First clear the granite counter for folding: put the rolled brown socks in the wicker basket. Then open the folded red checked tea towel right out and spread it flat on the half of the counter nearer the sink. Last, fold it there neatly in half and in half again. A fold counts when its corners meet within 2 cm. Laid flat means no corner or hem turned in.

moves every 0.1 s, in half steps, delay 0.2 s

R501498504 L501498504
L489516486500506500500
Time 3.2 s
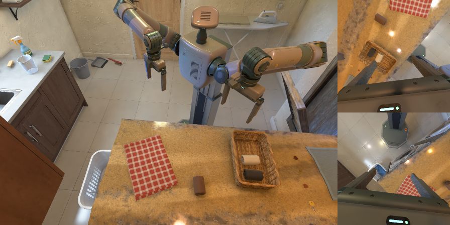C551 R482686450500600500563500422128e439613524 L574665378500600500437500578128e649616415

L471546461500516500500
L455576436500526500500
L446592422500530500500
L443596416500532500500
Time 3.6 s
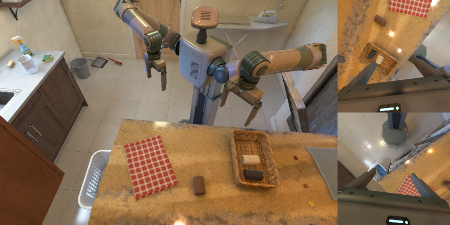C551 R482686451500600500563500422128e439613524 L572669375500600500441500580128e647617413

L441596417498532500497
L443594418498532500500
L443594418498532502500
L443594418498532502500
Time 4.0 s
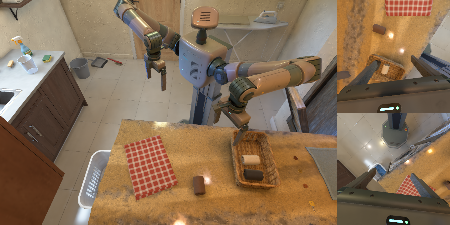C551 R482687450500600500563500422128e439613524 L562685361501600501456500590125e639622400

L443596416498532502500
L441598417497532503500
L440596415497532503497
L441596417497534503500
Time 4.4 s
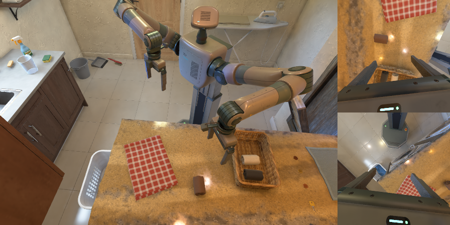C551 R482686451500600500563500422128e439613524 L552702346501600501475499597125e626629387

L443596418498534500500
L449600427498530500500
L456604438498524500500
L470608457497516503500
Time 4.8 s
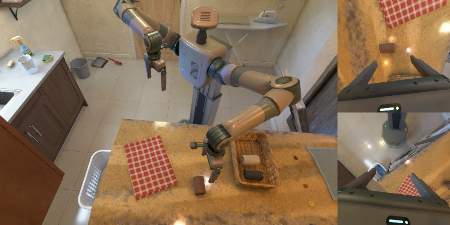C551 R482686450500600500563500422128e439613524 L544716334501600501491499600122e616633380

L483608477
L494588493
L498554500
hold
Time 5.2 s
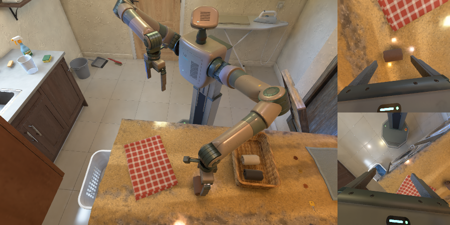C551 R482686450500600500563500422128e439613524 L539736326500600501500499600122e606642373

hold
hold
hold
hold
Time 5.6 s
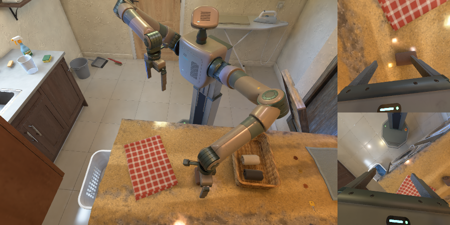C551 R482686451500600500563500422128e439613524 L539739326500600500500500600122e605643373

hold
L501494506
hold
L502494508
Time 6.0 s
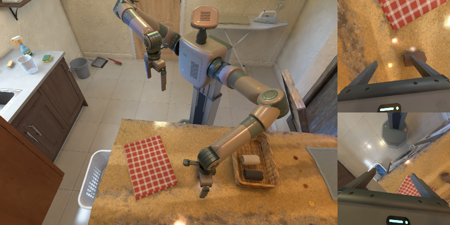C551 R482686450500600500563500422128e439613524 L539739326500600500500500600122e605643373

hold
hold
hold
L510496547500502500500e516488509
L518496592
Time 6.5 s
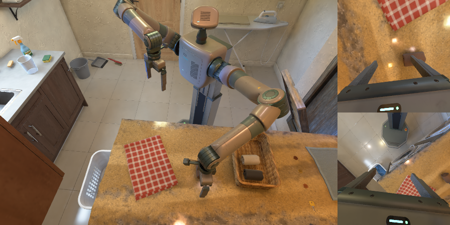C551 R482686450500600500563500422128e439613524 L539739327500600500500500600122e606643373

L524498626500504500500
L524508630500504500500
L519532594
L510558555
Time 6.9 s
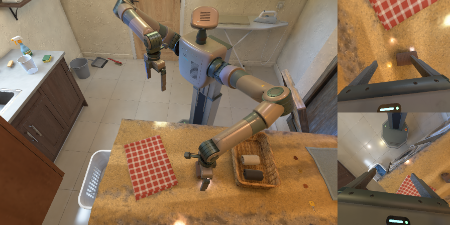C551 R482686450500600500563500422128e439613524 L541739339500600499501501600122e615640376

L502578520
L501582506
L501560504
L501530504
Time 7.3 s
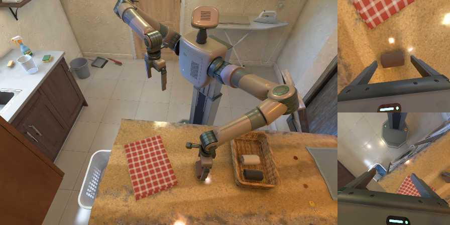C551 R482686451500600500563500422128e439613524 L543746349500600499502501600122e615642376

hold
L501498506
hold
hold
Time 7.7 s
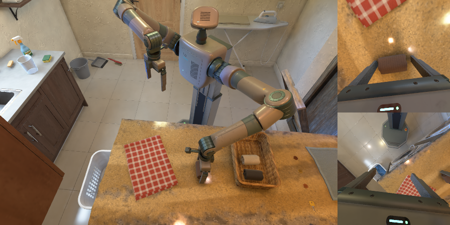C551 R482686450500600500563500422128e439613524 L543754348500600500502500600122e614645374

hold
hold
L500498502
hold
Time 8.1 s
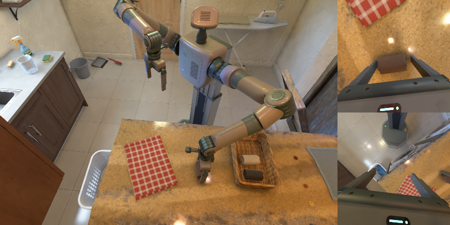C551 R482686450500600500563500422128e439613524 L543754349500600500502500600122e614645374

L498498502
hold
hold
hold
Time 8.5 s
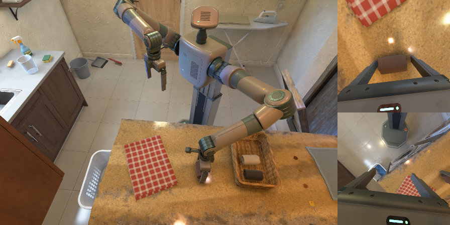C551 R482686451500600500563500422128e439613524 L543754348500600500502500600122e614645374

hold
L501496504500500500460
L501494504500500500460
L501494504500500500460
L501494504500500500462
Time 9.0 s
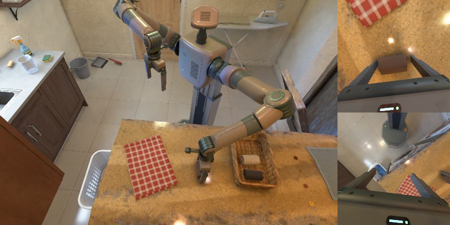C551 R482686450500600500563500422128e439613524 L543754348500600500502500600120e613645374

L501494504
L501492504
hold
L500486502
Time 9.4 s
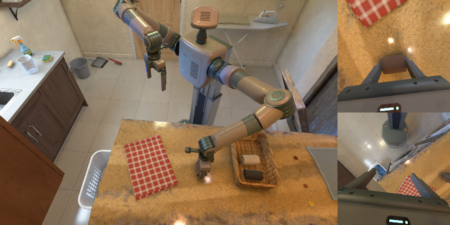C551 R482686450500600500563500422128e439613524 L543754348500600500502500600068e614645374

L500448502
L500404502
L501368504
L506356507
